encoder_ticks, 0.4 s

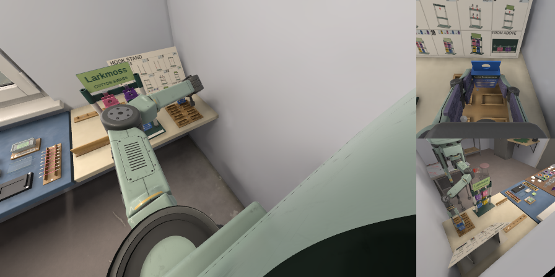R joints -6 94 100 76 133 68 96, 935 -321 94, 76 0 -65, 0 -100 1, 51. Torso joints 616. Base. Camera 220 -43 590, 53 -35 -77, -56 -83 0
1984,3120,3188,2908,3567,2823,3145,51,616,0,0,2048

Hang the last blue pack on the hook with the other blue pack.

1821,3142,3184,3171,3601,2893,3056,49,619,0,0,2048
